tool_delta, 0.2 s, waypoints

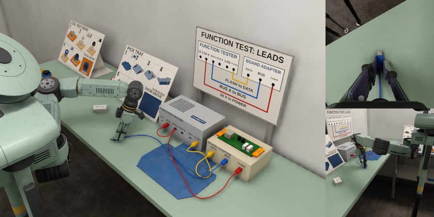R -203 884 1168, -35 93 -7, -21 0 98, 16. Base. Camera 909, 0 53 85, 100 0 0

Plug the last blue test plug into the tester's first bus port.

R503499485500498502484 B500500500
